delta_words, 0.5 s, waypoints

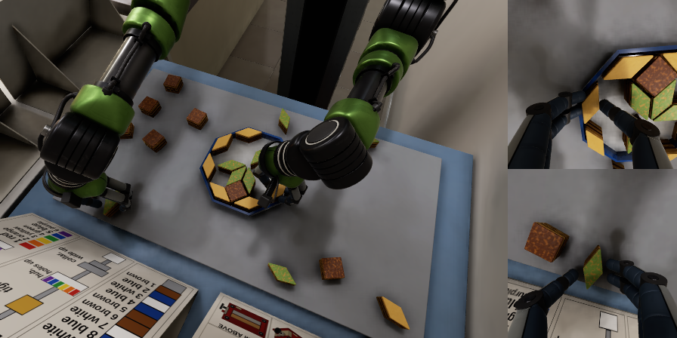R -310 543 187, 0 100 0, 100 0 6, 39, tips 0 -28 146, 12 28 147, -12 28 147. L 51 537 214, 1 100 0, -85 1 52, 19, tips 0 18 146, 12 -18 146, -12 -20 147. Base. Camera 587, 0 90 44, 100 0 0

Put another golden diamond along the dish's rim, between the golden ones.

R right 0 close 13t500507500i500491500m500492500 L down 1 tipaway 0 open 4t500503500i500497500m500498500 B500500500
